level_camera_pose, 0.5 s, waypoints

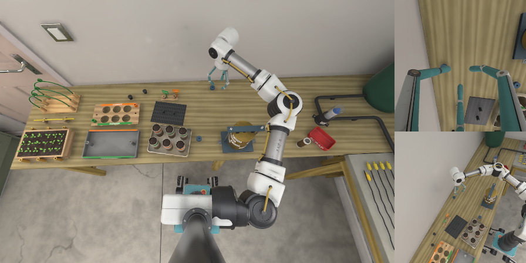R 127 805 615, -1 100 -2, -49 -2 -87, 56, tips 0 -35 199, 29 17 199, -30 17 200. Base. Camera 960, 0 93 36, 100 0 0
R532701404499600498451498413056t500500500i500500500m500500500 B500500500

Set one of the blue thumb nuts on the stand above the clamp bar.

R525729423500600500435500424056
